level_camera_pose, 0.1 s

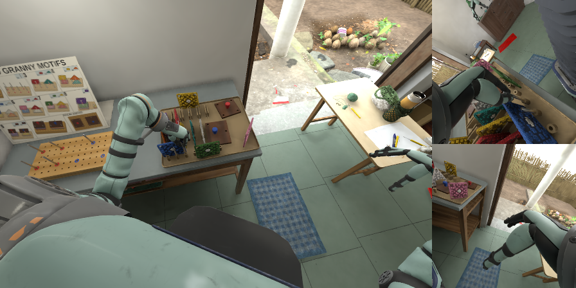R 449 442 176, -43 90 0, 0 0 100, 81, tips 13 -10 103, 18 89 104, 3 90 105. L -138 518 317, 0 100 0, -100 0 -1, 0, tips 13 -31 105, 14 -45 106, 6 -36 59. Base. Head 20 54. Camera 617, -2 85 52, 100 3 0
R612610294457590500500500600081t500500500i500500500m500500500 L465629329500600500400500499000t500500500i500500500m500500500 B500500500 E500500

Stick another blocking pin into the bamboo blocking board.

L465619329500600500400500499000t501494498i501507498m500500499
